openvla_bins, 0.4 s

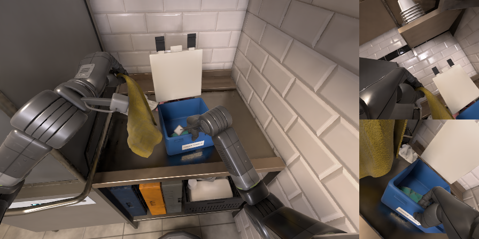R 54 71 648, 0 70 72, -31 -68 66, 4, tips 15 36 124, 18 55 125, 4 55 125, -12 55 122, -28 54 109. L -156 -118 427, 17 -7 98, 7 100 5, 0, tips 15 -41 125, 22 -52 126, 3 -50 126, -12 -47 122, -28 -49 109. Base. Head -6 46. Camera 1476, 0 -70 -72

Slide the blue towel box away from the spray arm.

150 122 133 128 132 132 0 127 128 128 128 128 128 128 128 128 128 127 127 128 128 128 128 128 128 128 128 128 0 128 128 128 128 128 128 128 128 128 128 128 128 128 128 128 128 128 128 128 128
